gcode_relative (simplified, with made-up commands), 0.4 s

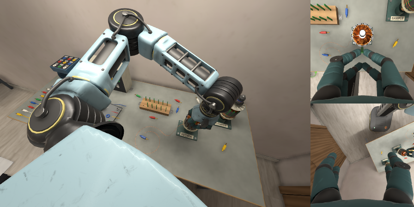R 273 -389 589, 0 0 -100, 0 100 0, 112, tips 19 -66 131, 19 66 131, -19 66 131, -19 -66 131. L 383 64 217, 15 7 -99, 42 -91 0, 2, tips 19 9 131, 19 -9 131, -19 -6 130, -19 6 130. Base. Head 42 54. Camera 107 47 648, 43 40 -81, 67 -74 0

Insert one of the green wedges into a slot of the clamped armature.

T1 G91 G1 X-0.1 Y0.5 Z0.1
T2 G91 G1 X-0.2 Y0.3 Z-1.6 A-0.1 B-0.1 C0.2 S0.0
